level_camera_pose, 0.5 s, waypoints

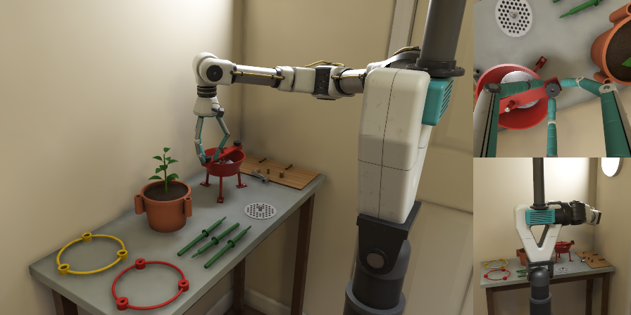R -84 510 1235, 0 100 0, -100 0 -7, 35, tips 0 -24 199, 21 12 199, -21 12 200. Base. Camera 1488, 1 38 92, 100 -2 0
R479628559500600500400500493035t500500500i500500500m500500500 B500500500

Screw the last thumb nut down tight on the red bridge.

R479627558500600500479500402035i499500500m500499500
